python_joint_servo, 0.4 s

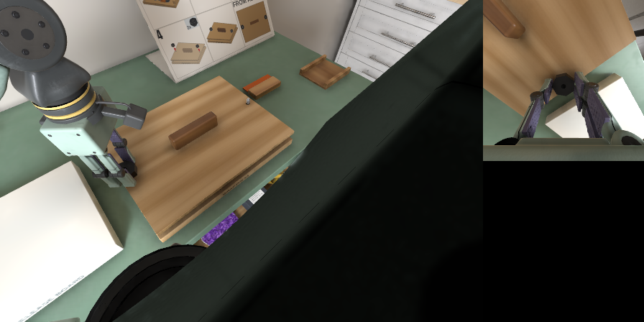R joints -66 106 59 132 57 101 55, 517 -28 75, 0 0 -100, -78 63 0, 38. Torso joints 581. Base. Head -41 56. Camera 209 -47 419, 42 -37 -83, -66 -75 0
arm.servo_j([-1.150, 1.843, 1.025, 2.310, 0.994, 1.761, 0.962])
arm.gripper.move(0.038)
torso.move(0.581)
base.move(0.000, 0.000, 0.000)
head.move(-0.717, 0.973)

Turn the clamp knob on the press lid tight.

arm.servo_j([-1.139, 1.828, 1.020, 2.304, 1.000, 1.779, 1.868])
arm.gripper.move(0.029)
torso.move(0.580)
